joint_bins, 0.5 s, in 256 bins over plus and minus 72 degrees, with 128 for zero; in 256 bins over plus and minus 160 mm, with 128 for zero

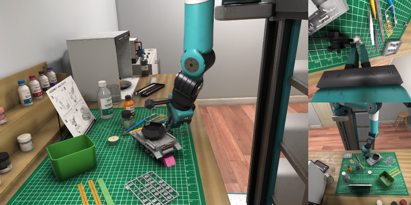R joints -62 84 103 25 8 37, 472 118 40, 26 -41 -87, 35 -80 48, 9. Torso joints 857. Camera 441 836 394, 12 -93 -36, -99 -11 -6

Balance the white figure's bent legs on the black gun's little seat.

127 129 126 127 128 131 24 128
